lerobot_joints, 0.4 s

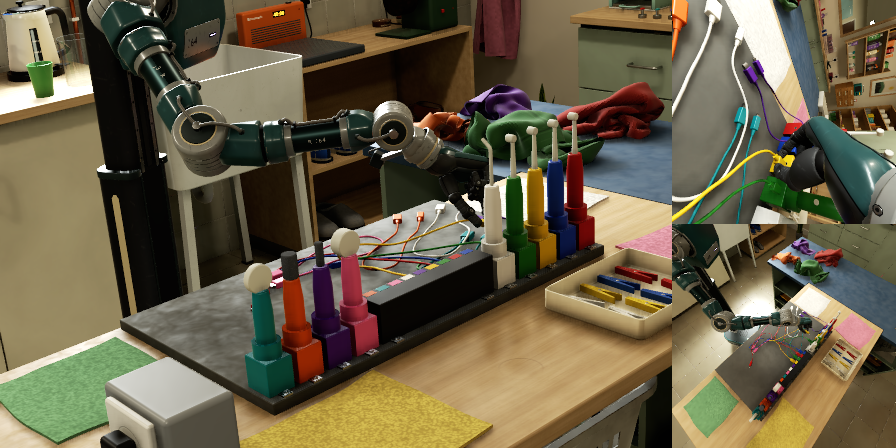R joints 45 26 -41 68 48 -46 -52, 726 -145 84, 48 -25 -84, 46 89 0, 2, tips 14 35 124, 16 58 125, 7 45 62, -10 43 56, -22 42 51. Torso joints 779. Base. Camera 1256 -1775 710, -42 84 -34, 91 41 -8
{"j1.pos": 45.1, "j2.pos": 26.1, "j3.pos": -41.4, "j4.pos": 68.2, "j5.pos": 48.2, "j6.pos": -46.0, "j7.pos": -52.3, "grip.pos": 2, "thumb_x.pos": 13.9, "thumb_y.pos": 34.7, "thumb_z.pos": 123.7, "index_x.pos": 16.0, "index_y.pos": 57.9, "index_z.pos": 125.1, "middle_x.pos": 6.6, "middle_y.pos": 45.0, "middle_z.pos": 62.1, "ring_x.pos": -10.2, "ring_y.pos": 43.1, "ring_z.pos": 56.1, "little_x.pos": -22.0, "little_y.pos": 42.1, "little_z.pos": 50.6, "t1.pos": 779.3, "forward.pos": 0.0, "left.pos": 0.0, "turn_left.pos": 0.0}

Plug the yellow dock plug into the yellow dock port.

{"j1.pos": 45.1, "j2.pos": 22.6, "j3.pos": -42.7, "j4.pos": 64.2, "j5.pos": 46.5, "j6.pos": -41.8, "j7.pos": -54.2, "grip.pos": 1, "thumb_x.pos": 15.0, "thumb_y.pos": 43.5, "thumb_z.pos": 121.1, "index_x.pos": 17.3, "index_y.pos": 49.3, "index_z.pos": 122.1, "middle_x.pos": 6.6, "middle_y.pos": 45.0, "middle_z.pos": 62.0, "ring_x.pos": -10.4, "ring_y.pos": 43.3, "ring_z.pos": 56.0, "little_x.pos": -21.6, "little_y.pos": 42.1, "little_z.pos": 50.5, "t1.pos": 779.3, "forward.pos": -0.1, "left.pos": -0.2, "turn_left.pos": 0.0}
